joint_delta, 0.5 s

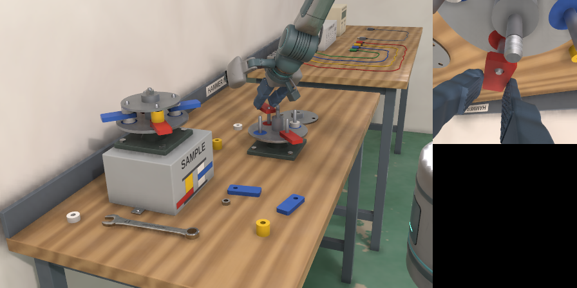R joints 17 31 121 49 -17 -23, 595 -229 112, 52 -39 -76, 69 71 11, 28. Torso joints 180. Camera 174 982 530, 39 -84 -39, -91 -40 -4

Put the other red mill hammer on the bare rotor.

R500514502462489540488
